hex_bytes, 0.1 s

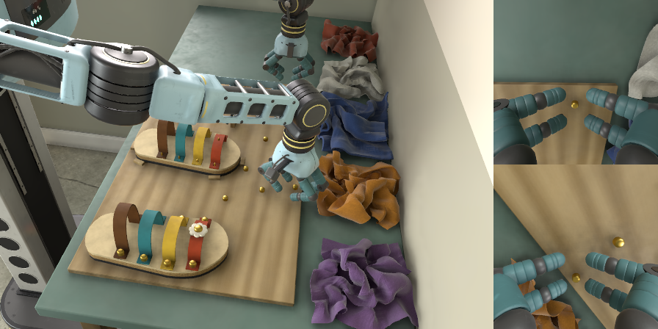R 114 650 603, 0 100 0, -79 0 62, 21, tips 19 -19 109, 19 18 108, -19 18 109, -19 -18 109. L 133 630 998, 0 100 0, 99 0 -14, 20, tips 18 18 109, 19 -18 109, -19 -18 109, -19 18 109. Base. Camera 663, 3 69 72, 100 -4 0

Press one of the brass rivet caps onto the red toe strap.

800800800800800800CDD8007F880E80080980F8007FF80E80080180E800800800800800800D02800800800800800800800800800800800800800800800
